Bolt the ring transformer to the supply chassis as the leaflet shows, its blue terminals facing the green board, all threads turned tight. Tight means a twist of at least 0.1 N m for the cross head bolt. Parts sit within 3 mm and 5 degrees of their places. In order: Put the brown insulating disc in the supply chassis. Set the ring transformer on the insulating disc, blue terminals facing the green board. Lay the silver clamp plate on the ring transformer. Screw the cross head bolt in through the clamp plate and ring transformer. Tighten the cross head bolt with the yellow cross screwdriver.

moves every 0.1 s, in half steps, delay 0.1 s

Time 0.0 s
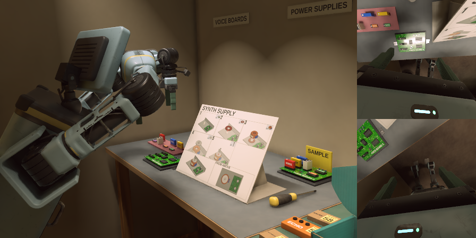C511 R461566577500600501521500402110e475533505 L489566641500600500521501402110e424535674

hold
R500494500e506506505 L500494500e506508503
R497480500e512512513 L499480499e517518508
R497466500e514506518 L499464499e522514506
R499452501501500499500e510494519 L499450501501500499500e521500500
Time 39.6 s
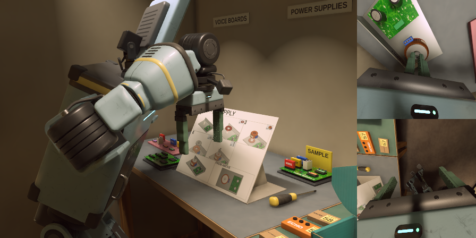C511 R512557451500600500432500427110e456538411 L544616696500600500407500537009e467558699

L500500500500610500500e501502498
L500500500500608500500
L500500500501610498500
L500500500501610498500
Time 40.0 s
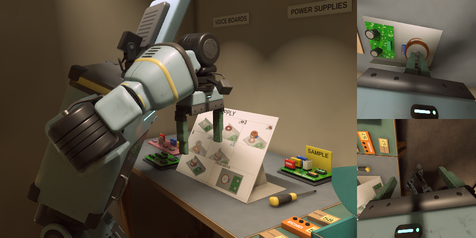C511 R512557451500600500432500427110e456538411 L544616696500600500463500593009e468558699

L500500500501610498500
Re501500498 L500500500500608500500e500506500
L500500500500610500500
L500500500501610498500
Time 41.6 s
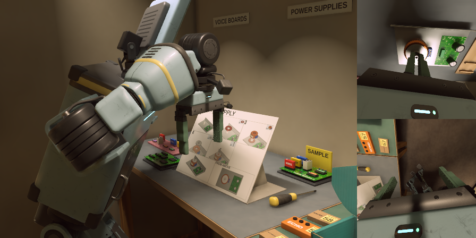C511 R512557451500600500432500427110e457539411 L544616696500600500528500404009e467558699

hold
hold
L500500500500500500500
L500500500499500502510
hold
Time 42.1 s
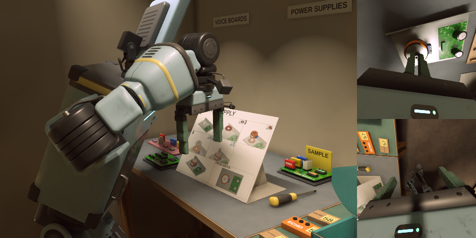C511 R512557451500600500432500427110e457539411 L544616696500600500510500400009e467558699

L500500500500500500500
hold
L500500500500494500500
L500500500500456500500
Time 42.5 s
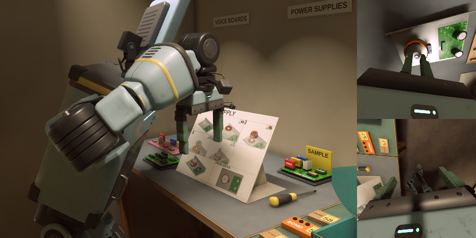C511 R512557451500600500432500427110e457539411 L544616696500600500509500400019e467558699

L500500500500414500500
Re501500498 L500500500500394500500e500506500
L500500500500390500500
L502500501498392499500
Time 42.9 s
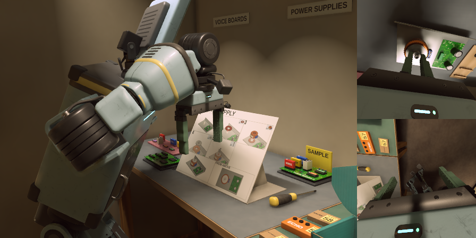C511 R512557451500600500432500427110e457539411 L544616696500600500558501419019e467558699

L499502502499392502500
L500500500500390500500
L501500498500390500500
L500500500498392499500e499504497
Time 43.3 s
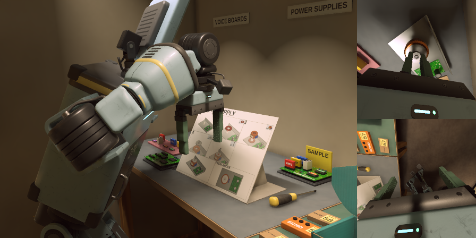C511 R512557451500600500432500427110e457539411 L544616696500600501599500486019e467558699

Re496494500 L500500500498392499500
L500500500500390500500
L500500500499390502500
L500500500499392502500
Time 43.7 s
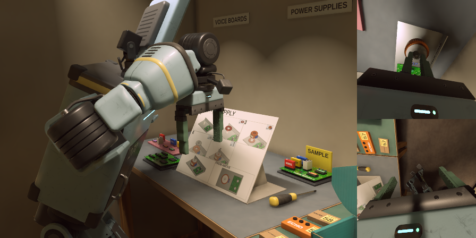C511 R512557451500600500432500427110e456538411 L544616696500600500578500562019e467558699

L500500500500392500500e499504497
L500500500500390500500
L500500500500390500500
L500500500500390500500
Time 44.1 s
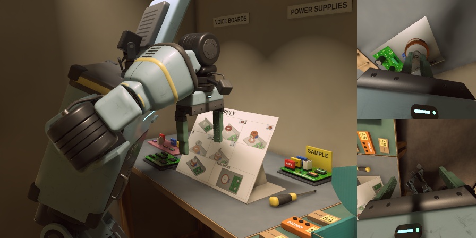C511 R512557451500600500432500427110e456538411 L544616696500600500509500600019e467558699

L500500500500390500500
L500500500500390500500e499506497
L500500500498392499500
L500500500498392499500
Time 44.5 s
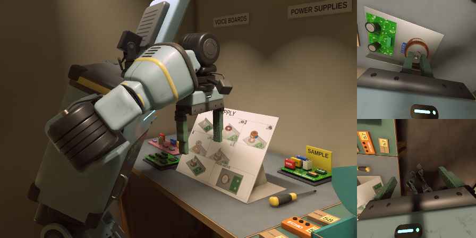C511 R512557451500600500432500427110e456538411 L544616696500600501434500575019e467558699

L500500500499392502500
L500500500499392502500
L500500500499390502500
Re501500498 L500500500500390500500e500506500
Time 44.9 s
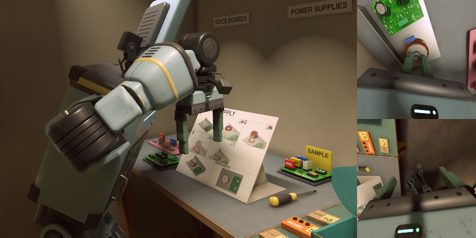C511 R512557451500600500432500427110e457539411 L544616696500600500400500503019e467558699

L500500500500398500500
L500500500500436500500
hold
hold
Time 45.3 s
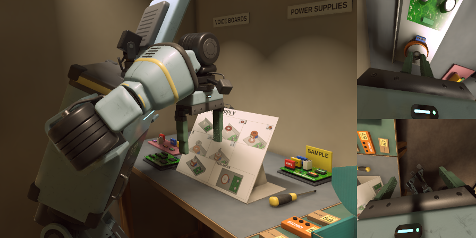C511 R512557451500600500432500427110e457539411 L544616696500600500420500440019e467558699

L501500498500500500480
hold
hold
L500500500
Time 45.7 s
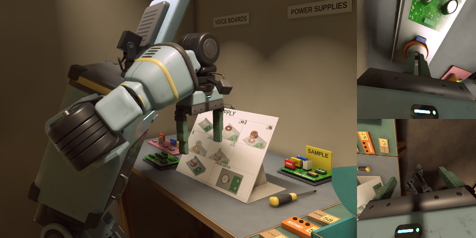C511 R512557451500600500432500427110e457539411 L544616696500600500421500438010e467558699

L500500500500508500500
L500500500500546500500
L500500500500586500500
L500500500500606500500
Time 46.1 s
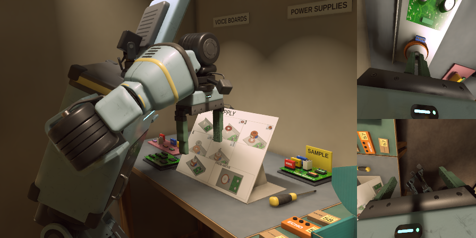C511 R512557451500600500432500427110e457539411 L544616696500600500413500450009e467558699

L500500500500610500500
L500500500500610500500e499504497
L500500500501610498500
L500500500499608497500
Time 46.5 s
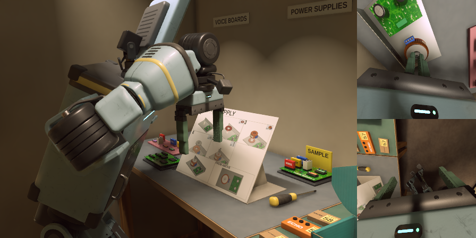C511 R512557451500600500432500427110e457539411 L544616696499600500404499527009e468558699

L500500500500608500500
L500500500501610498500
Re501500498 L500500500501610498500e498506499
Re496492500 L500500500500610500500
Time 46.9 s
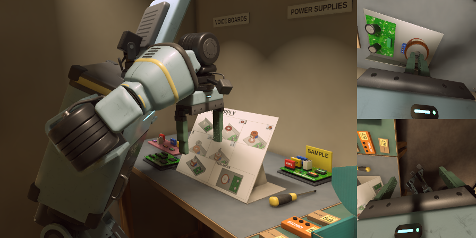C511 R512557451500600500432500427110e457539411 L544616696500600500453500588009e467558699

L500500500500610500500
L500500500501610498500
L500500500499610497500
L500500500500608500500
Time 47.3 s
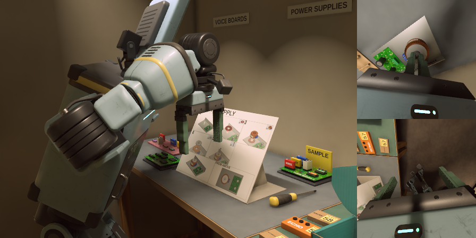C511 R512557451500600500432500427110e456538411 L544616696500600500532500595009e467558699

L500500500500610500500
L500500500501610498500
L500500500499610497500e498504499
L500500500500610500500
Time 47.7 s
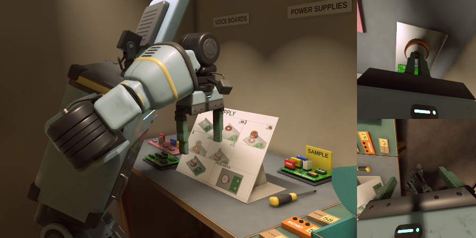C511 R512557451500600500432500427110e456538411 L544616696500600501591500542009e467557699

L500500500500610500500
L500500500500608500500
L500500500501608498500
L500500500499610497500e498506499
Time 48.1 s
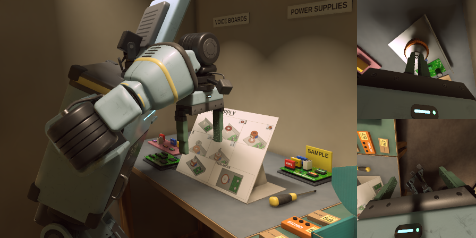C511 R512557451500600500432500427110e456538411 L544616696499600501593501463009e468557699

L500500500500610500500
L500500500500610500500
L500500500500602500500
L500500500501564498500
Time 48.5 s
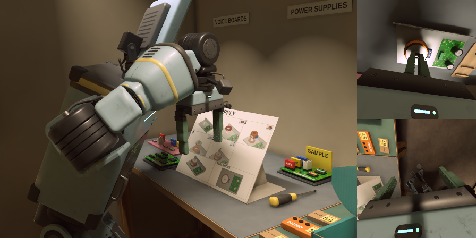C511 R512557451500600500432500427110e457539411 L544616696500600500537500407009e468558699

hold
L500500500500504500500
hold
L500500500500500500510
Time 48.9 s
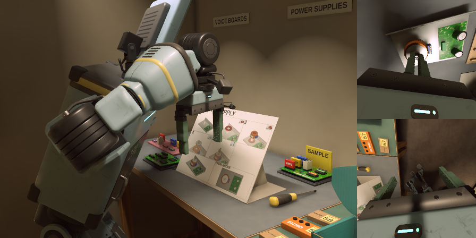C511 R512557451500600500432500427110e457539411 L544616696500600500509500400009e467558699

hold
hold
hold
L500500500500492500500
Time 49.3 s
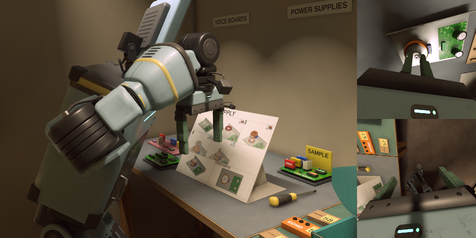C511 R512557451500600500432500427110e457539411 L544616696500600500509500400019e467558699

L500500500500454500500
L500500500500416500500
L500500500500396500500
L500500500498390499500
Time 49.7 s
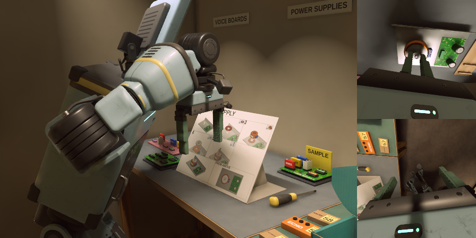C511 R512557451500600500432500427110e457539411 L544616696500600501549501413019e467557699

L500500500498390499500
L500500500499392502500
L500500500499392502500e502504501
Re497494501 L500500500500392500500
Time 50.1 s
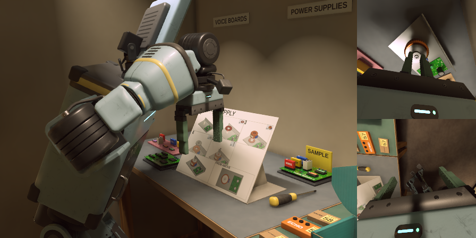C511 R512557451500600500432500427110e457539411 L544616696500600500597500476019e467557699

L500500500500390500500e498504499
L500500500498390499500
L500500500498392499500
L500500500500392500500
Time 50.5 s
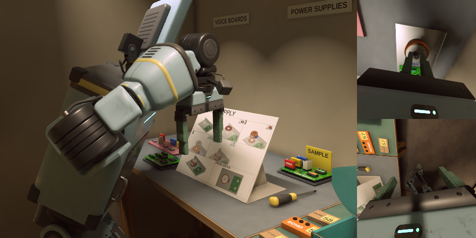C511 R512557451500600500432500427110e456539411 L544616696500600500584500554019e467557699

L500502500499390502500
L500500500499390502500
Re501500498 L500500500500390500500e500506500
L500500500500390500500
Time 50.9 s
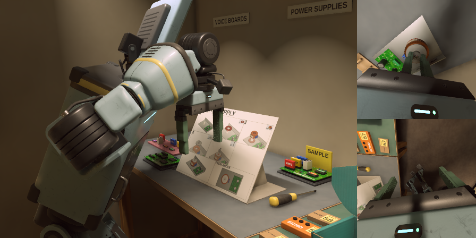C511 R512557451500600500432500427110e456539411 L544616696499600500519500598019e468557699

L503500499500390500500
L498502499499392502500
L500500500500392500500
L500500500500390500500
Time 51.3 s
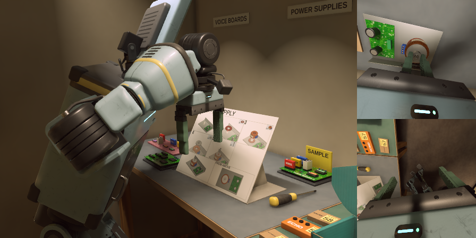C511 R512557451500600500432500427110e456539411 L544616696500600500442500581019e468557699

L500500500500390500500
L500500500500390500500e500504500
Re497494501 L500500500500392500500
L500500500498390499500e500504500
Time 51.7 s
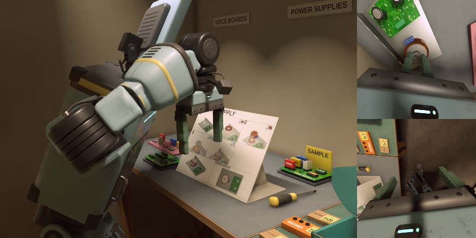C511 R512558451500600500432500427110e457539411 L544616696500600501401500513019e467557699

L500500500498390499500
L500500500499398502500
L500500500499436502500
L500502500
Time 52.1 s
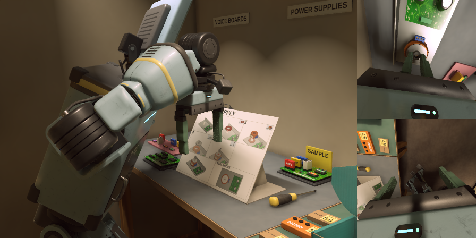C511 R512557451500600500432500427110e456539411 L544616696500600500418500442019e467557699

L500500500500496500500
L500500500500500500480
hold
hold
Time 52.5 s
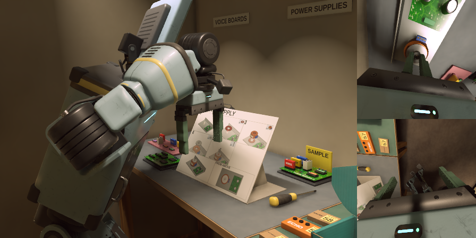C511 R512557451500600500432500427110e456538411 L544616696500600500421500439010e467557699

hold
L500500500500508500500
L500500500501546498500
L500500500501586498500
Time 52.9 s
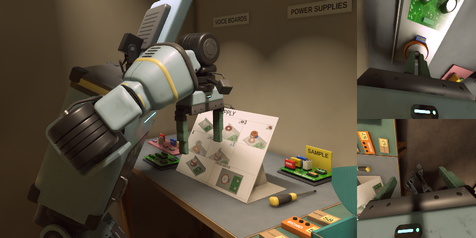C511 R512557451500600500432500427110e456539411 L544616696500600500417500444009e467557699

L500500500500604500500
Re501500498 L500500500500606500500e500506500
L500500500501608498500
L500500500501610498500
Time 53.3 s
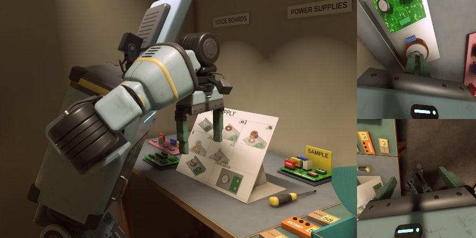C511 R512557451500600500432500427110e456539411 L544616696500600500401500517009e468557699

L500500500500610500500
L500500500500610500500
L500500500501608498500
L500500500499608497500
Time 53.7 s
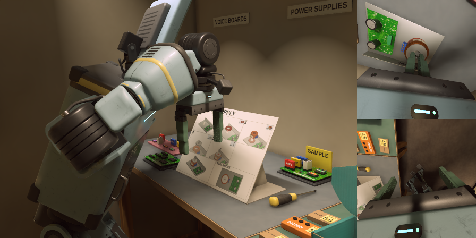C511 R512557451500600500432500427110e456539411 L544616696499600501445499583009e468557699

Re500498500 L500500500500610500500e498506499
L500500500500610500500
L500500500501610498500
L500500500501608498500
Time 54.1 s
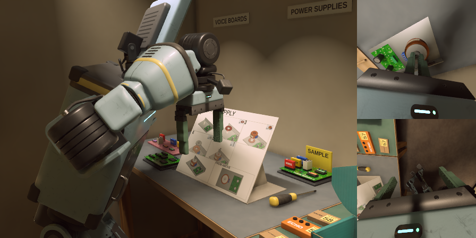C511 R512557451500600500432500427110e456538411 L544616696499600500522500598009e468558699

L500500500500610500500
L500500500500610500500
L499500502499608497500
L499500502499610497500e497504501
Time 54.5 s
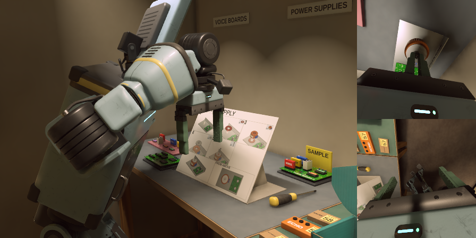C511 R512557451500600500432500427110e456538411 L544616696500600500586500551009e468557699

L499500502501610498500
L500500500501610498500
L500500500500608500500
L500500500500610500500
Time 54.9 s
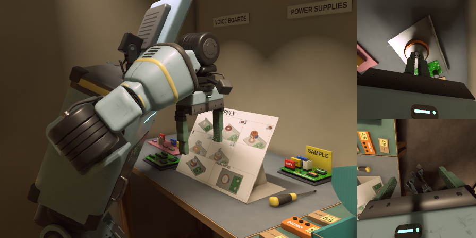C511 R512557451500600500432500427110e457539411 L544616696500600500596500473009e467557699

L500500500501610498500
Re501500498 L500500500501608498500e498506499
L500500500500608500500
L502500501500602500500
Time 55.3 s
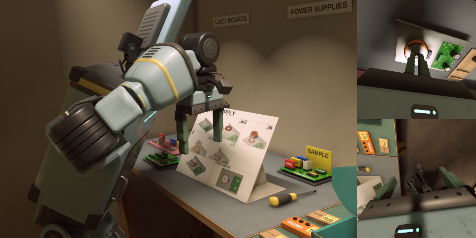C511 R512557451500600500432500427110e457539411 L544616696500600500546500411009e467557699

L502500501501564498500
hold
L500500500500504500500
hold
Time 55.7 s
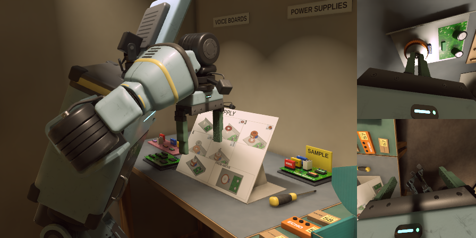C511 R512557451500600500432500427110e457539411 L544616696500600500509500400009e467557699

hold
L502500501500500500510
hold
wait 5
L500500500
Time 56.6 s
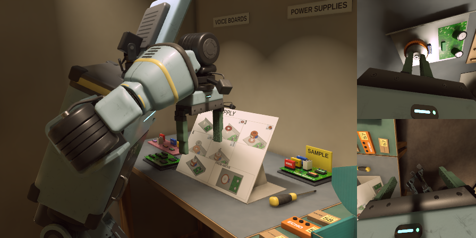C511 R512557451500600500432500427110e457539411 L544616696500600500509500400019e468557699

L498500499500492500500
L498500499500456500500
L500500500498414499500
L500500500498394499500
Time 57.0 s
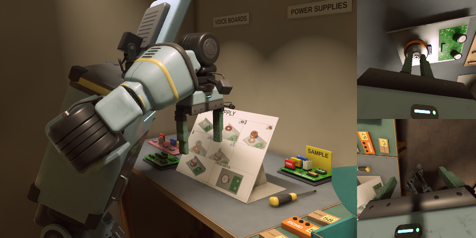C511 R512557451500600500432500427110e457539411 L544616696500600501523501403019e468557699

L500500500500392500500e500504500
Re496494500 L500500500499392502500
L500500500499390502500e500502500
L500500500500390500500
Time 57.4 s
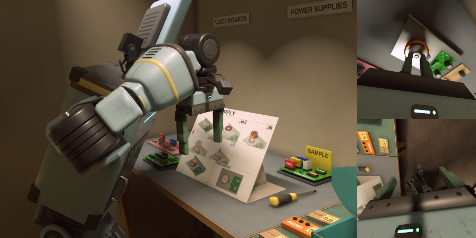C511 R512557451500600500432500427110e457539411 L544616696500600500585500448019e467557699

L500502500500392500500
L500500500500392500500
L500500500500392500500
Re501500498 L501500498498390499500e500506500
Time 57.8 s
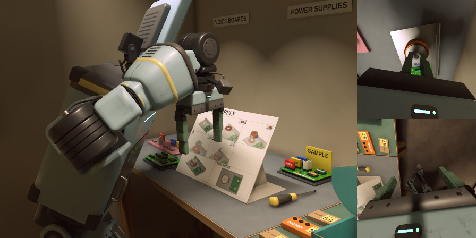C511 R512557451500600500432500427110e456538411 L544616696500600501597500526019e467557699

L500500500498390499500
L502500501500390500500
L499502502499390502500
L500500500500392500500
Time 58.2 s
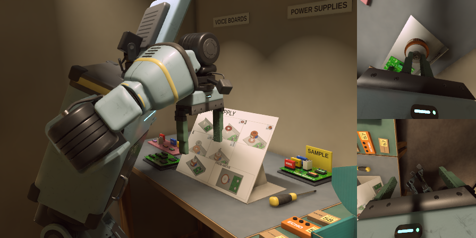C511 R512557451500600500432500427110e456538411 L544616696500600500547500588019e467557699

L500500500500392500500
L500500500499390502500
L500500500499390502500e500504500
L500500500500392500500
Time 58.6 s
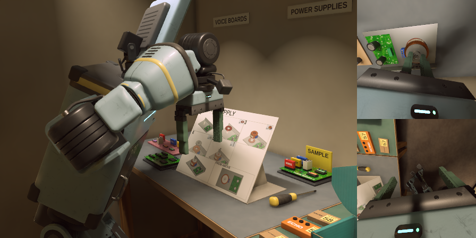C511 R512557451500600500432500427110e456539411 L544616696500600500468500595019e468557699

L500500500500390500500
L500500500500390500500
L500500500500390500500
Re501500498 L501500498500390500500e500506500
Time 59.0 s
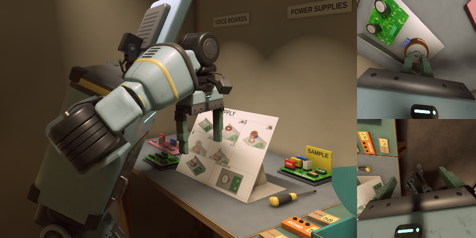C511 R512557451500600500432500427110e457539411 L544616696500600501410500543019e467557699

Re496492500 L501500498498392499500
L500500500498392499500
L497502501499398502500
L500500500499434502500
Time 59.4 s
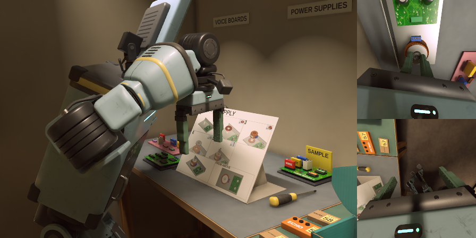C511 R512557451500600500432500427110e456538411 L544616696500600500407500464019e467558699

hold
hold
L500500500500500500480
hold
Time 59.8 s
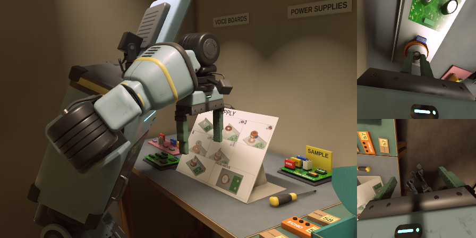C511 R512557451500600500432500427110e456538411 L544616696500600500421500439019e467558699

hold
hold
L500500500500508500500
L500500500500546500500
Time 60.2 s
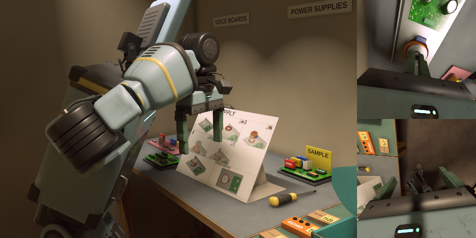C511 R512557451500600500432500427110e456538411 L544616696500600500421500438009e467558699

L500500500501586498500
L500500500501606498500
L500500500500608500500
L500500500500608500500
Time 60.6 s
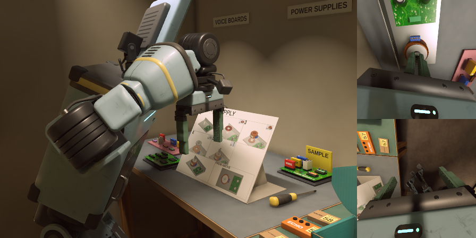C511 R512557451500600500432500427110e456538411 L544616696500600500401500487009e467557699

L500500500501608498500e498504499
L500500500501608498500
L500500500501610498500
L500500500500610500500
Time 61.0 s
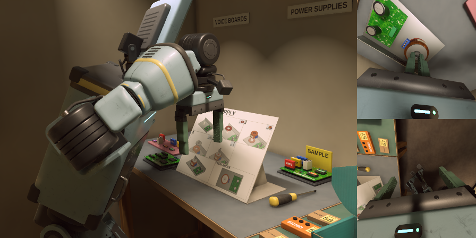C511 R512558451500600500432500427110e456539411 L544616696500600500422500563009e467557699

L500500500500610500500
Re501500498 L500500500501610498500e497506501
L500500500499610497500
L500500500500610500500
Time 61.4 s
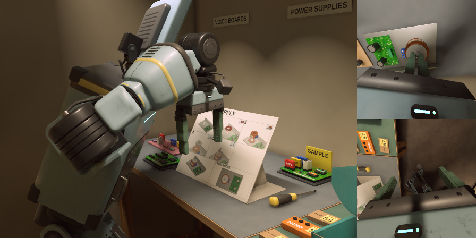C511 R512557451500600500432500427110e456539411 L544616696500600501492499600009e467557699

L500500500500608500500
L500500500501610498500
L500500500501610498500
L500500500500610500500
